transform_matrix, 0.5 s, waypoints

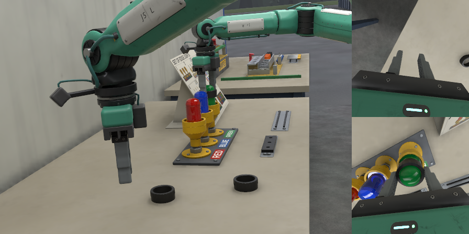R 635 -415 166, 0 0 -100, -27 -96 0, 58. L 603 405 181, 0 1 -100, 36 -93 -1, 34. Base. Camera 297 1076 442, 29 -93 -23, -96 -28 -8
right matrix: 0.962 -0.272 -0.002 0.635 -0.272 -0.962 0.003 -0.415 -0.002 -0.002 -1.000 0.166; gripper: 0.058
left matrix: 0.934 0.358 -0.001 0.603 0.358 -0.934 0.005 0.405 0.001 -0.006 -1.000 0.181; gripper: 0.034
base: 0.000 0.000 0.000

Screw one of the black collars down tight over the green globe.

right matrix: 0.962 -0.272 0.000 0.635 -0.272 -0.962 0.003 -0.415 -0.001 -0.003 -1.000 0.140; gripper: 0.055
left matrix: 0.934 0.358 -0.001 0.603 0.358 -0.934 0.006 0.405 0.001 -0.006 -1.000 0.181
